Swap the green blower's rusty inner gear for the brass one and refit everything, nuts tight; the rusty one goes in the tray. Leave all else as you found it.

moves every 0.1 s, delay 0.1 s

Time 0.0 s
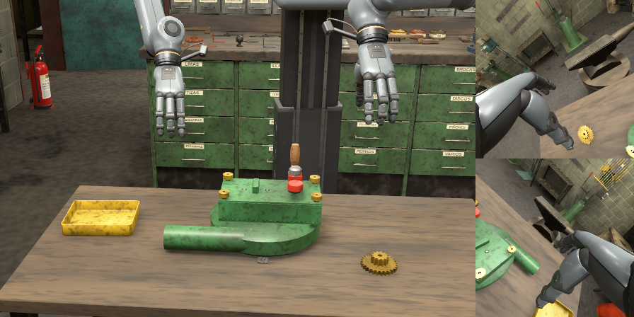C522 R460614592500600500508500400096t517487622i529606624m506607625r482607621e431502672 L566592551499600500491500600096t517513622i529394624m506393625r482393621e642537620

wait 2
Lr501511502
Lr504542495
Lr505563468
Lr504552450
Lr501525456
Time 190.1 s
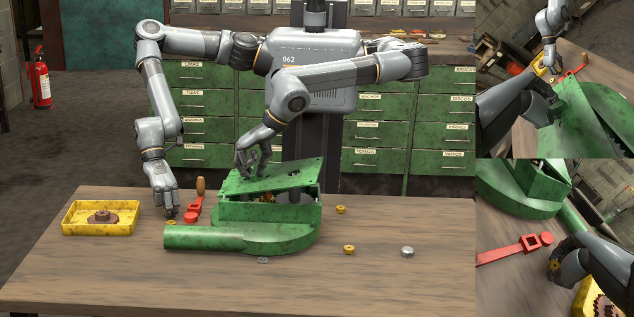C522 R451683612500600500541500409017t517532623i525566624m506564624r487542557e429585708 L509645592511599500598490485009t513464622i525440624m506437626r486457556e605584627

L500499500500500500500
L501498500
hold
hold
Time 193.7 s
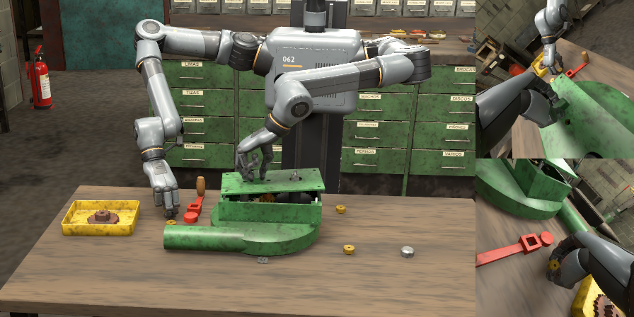C522 R451683612500600500541500409017t517532623i525566624m506564624r487542557e429585708 L509648592507600499599493484008t522466623i525440624m506443623r486457556e607586626

L500505501
L500498501500500500500
L501498500t506449466m500524485
hold
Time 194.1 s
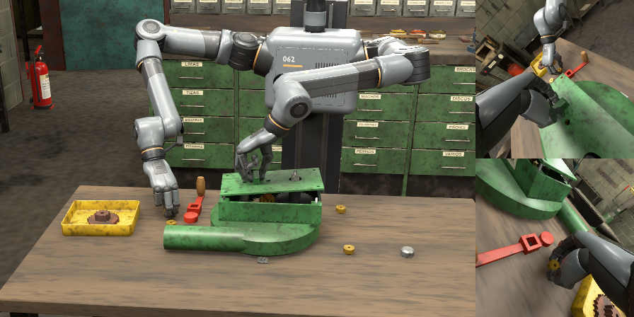C522 R450683612500600500541500409017t517532623i525566624m506564624r487542557e429585708 L509648592508600499598492484008t521466623i525440624m506443623r486457556e607586626

hold
hold
Lt505450466
L501499500500499501500
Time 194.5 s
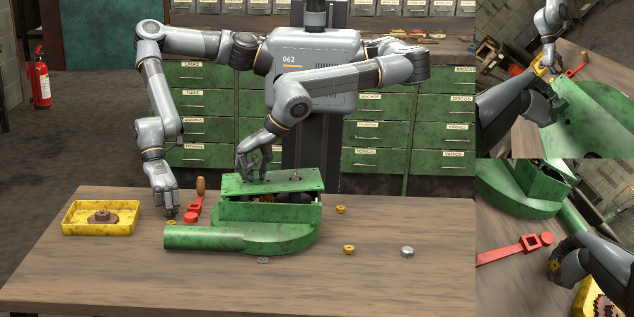C522 R450683612500600500541500409017t517532623i525566624m506564624r487542557e429585708 L509648592508600499598492484008t521466623i525440624m506443623r486457556e607586626

L500501500500498500500
L500502499500498500500
Rt504522492i499485495r500501500 L500502499500498500500
L500502499500498500500
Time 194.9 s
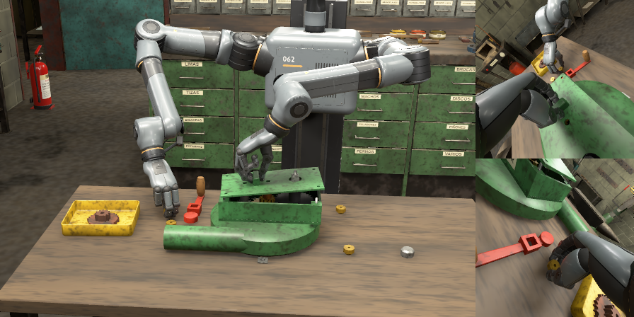C522 R451683613500600500541500409017t517531623i525566624m506564624r486542557e429585708 L509648592508600499599492487008t520466623i525440624m506442623r486457556e607586626

L500502498500498500500t505450466
hold
L501501500
L501501502501502500500
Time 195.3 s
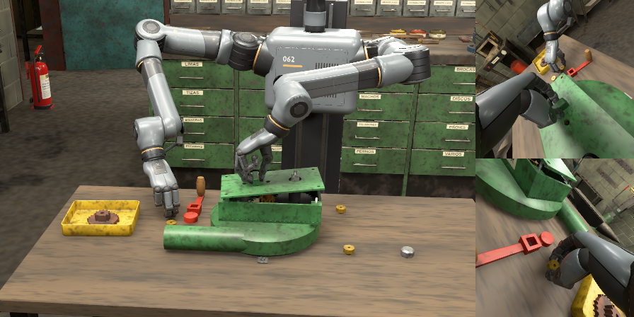C522 R451683612500600500541500409017t518531623i525566624m506563624r486543557e429585708 L509648591508600499599492489009t520466623i525440624m506442623r486457556e607586626

L501502503501503500500
L501502503500503500500t504450467m500524485
Rt501522492m500490496
L500502502500502500500
